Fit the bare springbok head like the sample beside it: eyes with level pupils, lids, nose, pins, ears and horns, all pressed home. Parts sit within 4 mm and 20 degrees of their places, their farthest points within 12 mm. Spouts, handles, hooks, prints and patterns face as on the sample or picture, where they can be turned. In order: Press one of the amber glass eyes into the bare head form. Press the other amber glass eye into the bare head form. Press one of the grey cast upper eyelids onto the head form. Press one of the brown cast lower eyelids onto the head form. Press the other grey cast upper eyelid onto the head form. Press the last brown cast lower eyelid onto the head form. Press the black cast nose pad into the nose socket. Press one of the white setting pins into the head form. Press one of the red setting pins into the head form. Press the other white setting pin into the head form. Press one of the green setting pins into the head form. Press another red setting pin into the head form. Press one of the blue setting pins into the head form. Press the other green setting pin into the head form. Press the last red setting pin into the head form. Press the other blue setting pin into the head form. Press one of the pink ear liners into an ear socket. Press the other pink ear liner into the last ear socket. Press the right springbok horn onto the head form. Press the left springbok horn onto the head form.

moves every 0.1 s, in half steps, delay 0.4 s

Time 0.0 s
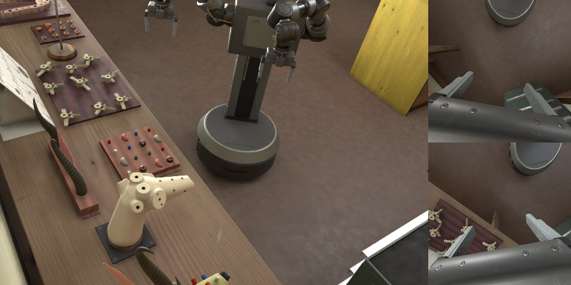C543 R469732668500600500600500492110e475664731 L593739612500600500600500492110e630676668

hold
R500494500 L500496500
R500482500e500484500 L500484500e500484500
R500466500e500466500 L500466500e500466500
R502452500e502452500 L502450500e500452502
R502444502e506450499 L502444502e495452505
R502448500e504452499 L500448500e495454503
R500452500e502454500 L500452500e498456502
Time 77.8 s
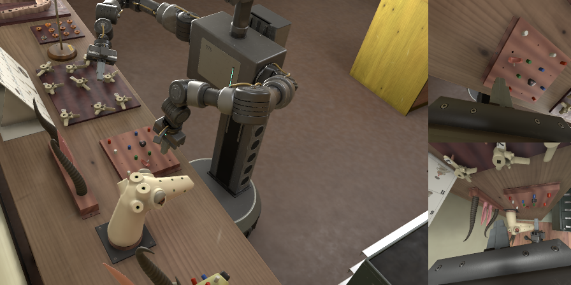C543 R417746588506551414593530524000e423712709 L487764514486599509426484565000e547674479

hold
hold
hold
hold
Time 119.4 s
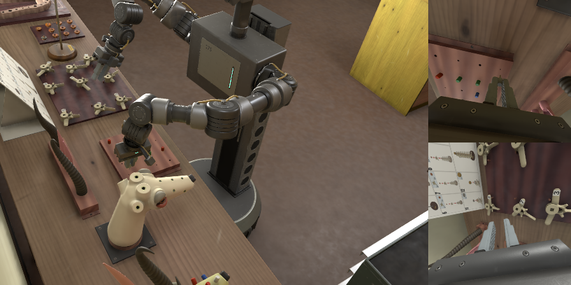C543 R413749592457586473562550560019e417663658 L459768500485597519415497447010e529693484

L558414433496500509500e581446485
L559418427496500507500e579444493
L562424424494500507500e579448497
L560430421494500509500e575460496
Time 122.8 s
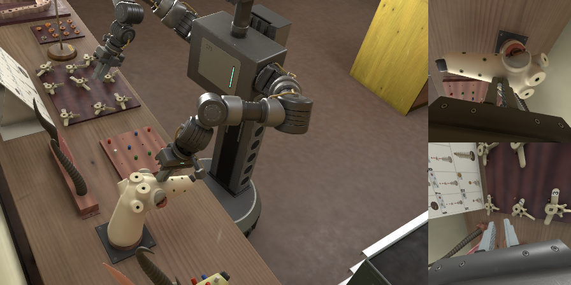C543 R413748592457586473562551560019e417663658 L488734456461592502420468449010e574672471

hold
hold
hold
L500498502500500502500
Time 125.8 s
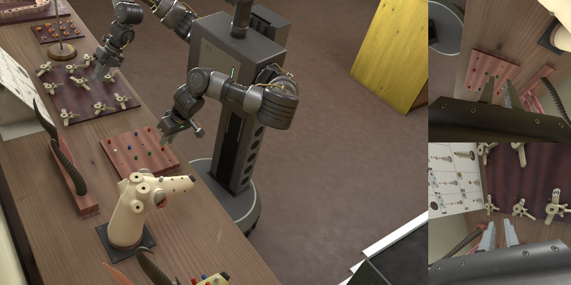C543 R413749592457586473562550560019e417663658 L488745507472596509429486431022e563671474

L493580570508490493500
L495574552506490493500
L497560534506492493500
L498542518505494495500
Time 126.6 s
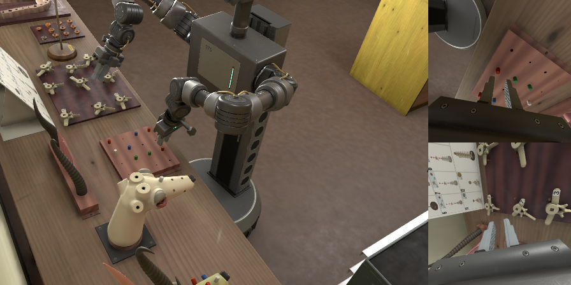C543 R413749592457586473562550560019e417663658 L484773536480597514438498422022e535686481

hold
L500500500500498500500
hold
hold
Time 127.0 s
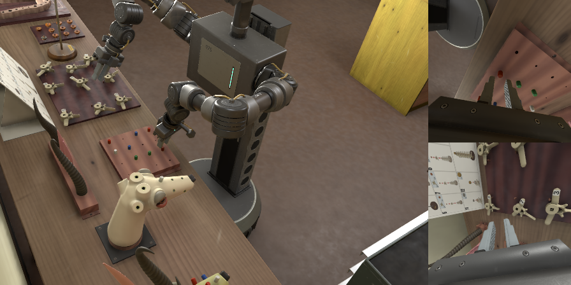C543 R413749592457586473562550560019e417663658 L484777537481597515439500421022e534689481

L500508500
L502518500
L502526498
L502526498
L500518500
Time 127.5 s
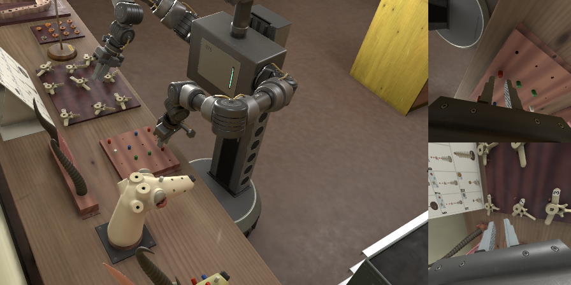C543 R413749592457586473562550560019e417663658 L484777537480597515439500421022e534689482

L500512500
hold
hold
hold
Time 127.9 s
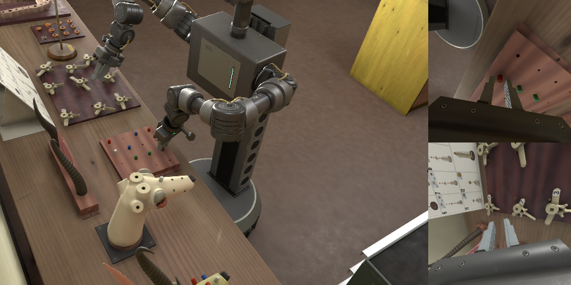C543 R413749592457586473562550560019e417663658 L485781537481597515439500421022e533693481

L500500500500502500478
hold
hold
hold
hold
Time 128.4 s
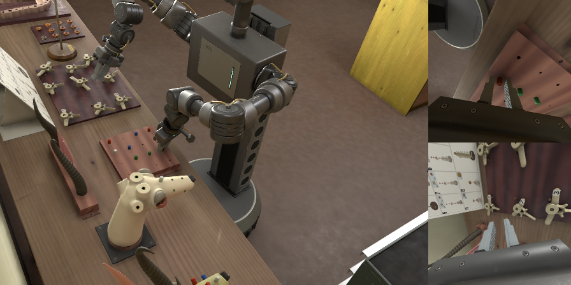C543 R413749592457586473562550560019e417663658 L484782537480597515439500421022e533694481

hold
L500494500
L502484500
L502470500e505468505
L500456500
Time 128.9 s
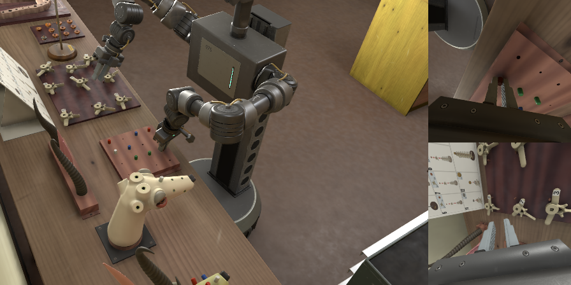C543 R413749592457586473562550560019e417663658 L484782537481597515439500421010e533694481

L502438490498496502500
L506418475495490505500
L512408456494488509500
L516408438496488509500
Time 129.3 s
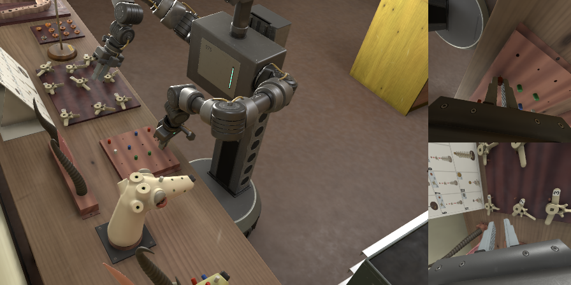C543 R413749592457586473562550560019e417663658 L485779537480597515439500421010e533691481

L519418424496488509500
L519424414496488507500
L522430411496490507500e593466479
L520432408496492507500e592472481
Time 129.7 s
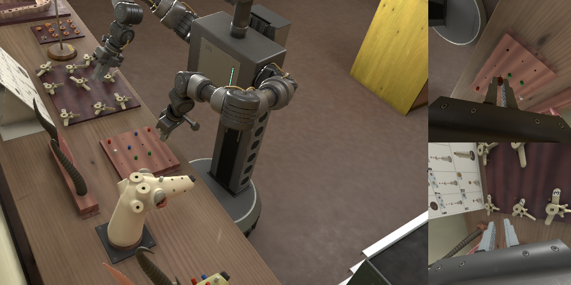C543 R413749592457586473562550560019e417663658 L485765532477597511443496418010e540680480

L523436407496492507500e587480484
L522440402496490507500e581488487
L522446400496490507500
L520448398496490507500
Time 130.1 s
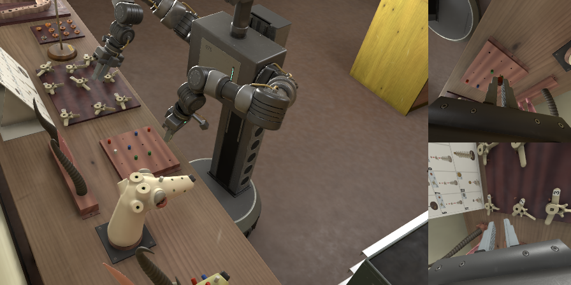C543 R413749592457586473562550560019e417663658 L490748514470595507450490414010e558672475

L521452396496490507500
L519456394496490509500
L517468395495488511500
L513482396494486511500e542512495
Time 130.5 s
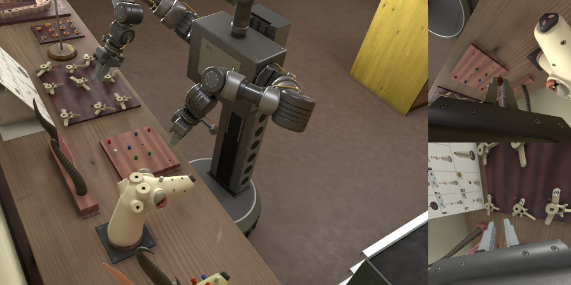C543 R413749592457586473562550560019e417663658 L494736495465593503456486411010e575670473

L507500411495486511500e532516493
L500516436495488511500
L496522464496490509500
L495518485
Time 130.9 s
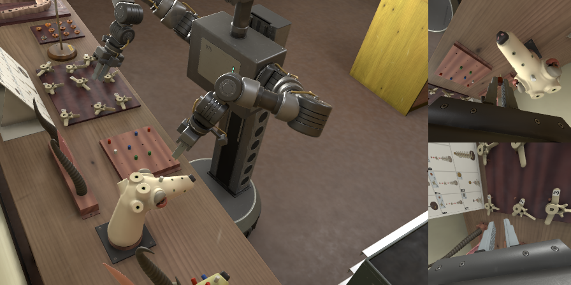C543 R413749592457586473562550560019e417663658 L498729477459591499462482409010e586671471

L497508495
hold
hold
hold
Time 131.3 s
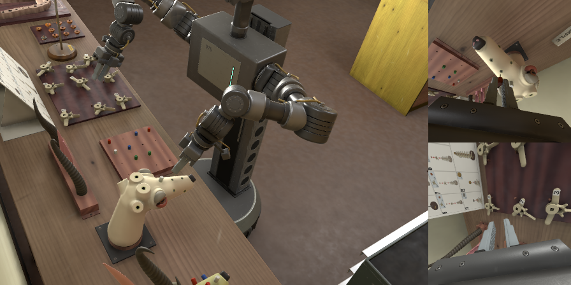C543 R413749592457586473562550560019e417663658 L498731463453588492472477407010e592675469

L500500500
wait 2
L498504500
L498510500
L496514499
L496514499
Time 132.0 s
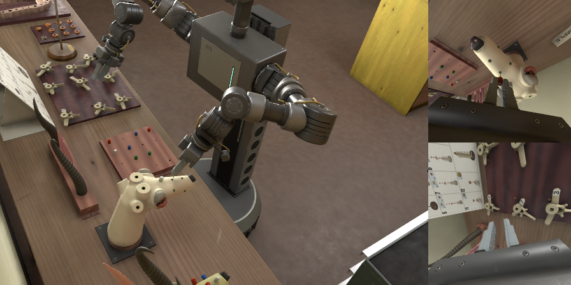C543 R413749592457586473562550560019e417663658 L498732462453588492472476407010e592676469

L495520497
L495526497
L495526497
L497524497500500498500
